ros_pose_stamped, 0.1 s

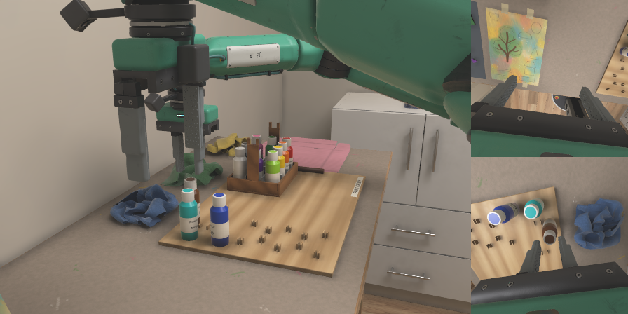R 669 59 954, 0 0 -100, 100 0 0, 31. L 509 408 1099, 0 0 -100, 0 -100 0, 110. Base. Camera 264 827 1242, 35 -89 -30, -93 -37 -1
right_pose: {position: {x: 0.6692, y: 0.0594, z: 0.9544}, orientation: {x: -0.706, y: -0.708, z: 0.002, w: 0.000}}
right_gripper: {position: 0.0305}
left_pose: {position: {x: 0.5093, y: 0.4084, z: 1.0993}, orientation: {x: 1.000, y: 0.000, z: -0.001, w: 0.001}}
left_gripper: {position: 0.1100}
base: {forward: 0.0000, left: 0.0000, turn_left: 0.000}

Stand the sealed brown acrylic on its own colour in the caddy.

right_pose: {position: {x: 0.6687, y: 0.0587, z: 0.9410}, orientation: {x: -0.707, y: -0.708, z: 0.002, w: 0.000}}
right_gripper: {position: 0.0355}
left_pose: {position: {x: 0.5094, y: 0.4083, z: 1.0993}, orientation: {x: 1.000, y: 0.000, z: -0.001, w: 0.001}}
base: {forward: 0.0001, left: 0.0002, turn_left: 0.000}
